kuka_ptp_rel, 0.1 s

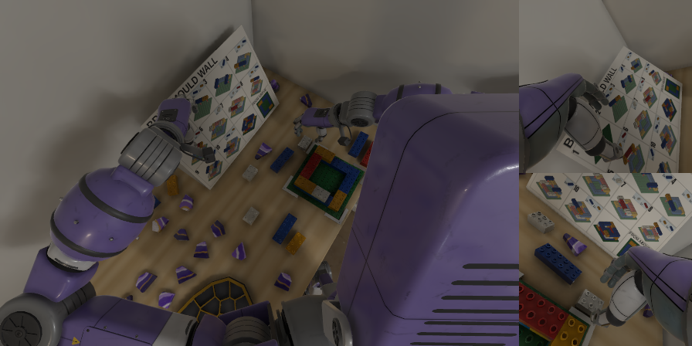R joints 135 47 -123 106 85 -31 18, 537 -122 69, 0 0 -100, 71 70 0, 48, tips 15 15 125, 24 79 126, 7 78 125, -10 40 66. L joints 127 66 -77 122 67 -70 49, 535 209 278, 25 -4 -97, -95 17 -26, 71, tips 15 -4 124, 24 -90 125, 6 -90 126, -10 -40 66. Torso joints 410. Base. Camera 197 125 769, 35 -7 -94, -27 -96 -2

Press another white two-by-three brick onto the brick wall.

R: PTP_REL {A1 -0.85, A2 -0.18, A3 -0.03, A4 -0.36, A5 -1.68, A6 0.47, A7 1.59}
R: GRIP(48.6)
L: GRIP(71.1)
